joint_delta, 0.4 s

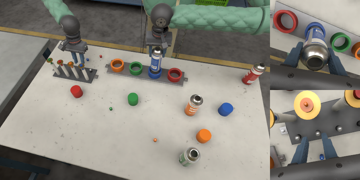R joints 100 87 -108 128 -105 76 -128, 591 -495 74, 22 -4 -97, -15 -99 1, 30. L joints 94 24 -90 118 -86 90 -87, 595 -73 164, 0 0 -100, 0 -100 0, 53. Torso joints 649. Base. Camera 1180 -114 764, -52 -7 -85, -9 100 -3

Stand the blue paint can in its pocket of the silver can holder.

R480500492492483477499500 L482500486502476488501487 B500500500
